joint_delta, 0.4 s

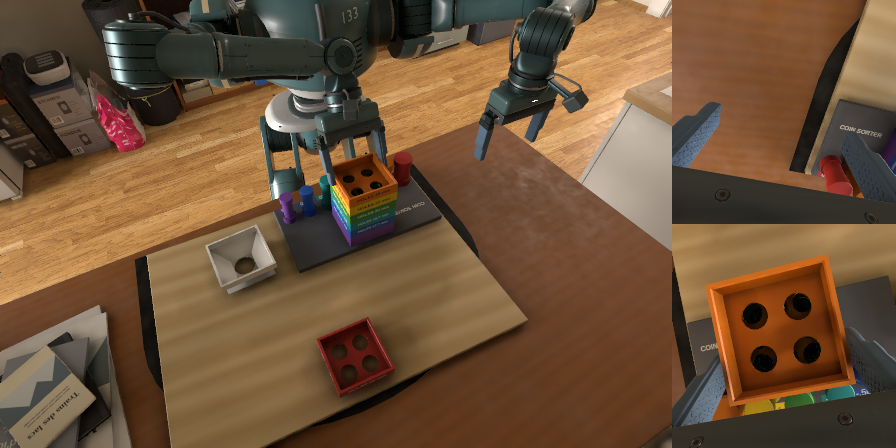R joints 114 16 -100 122 -97 77 -82, 372 13 168, 41 8 -91, 19 -98 0, 99. L joints 109 66 -94 112 -78 99 -121, 404 299 196, 1 0 -100, 20 -98 0, 109. Torso joints 335. Base. Camera 913 -119 683, -63 9 -77, 21 98 -5

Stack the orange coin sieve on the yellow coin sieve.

R499500499500499499501511 B500500500
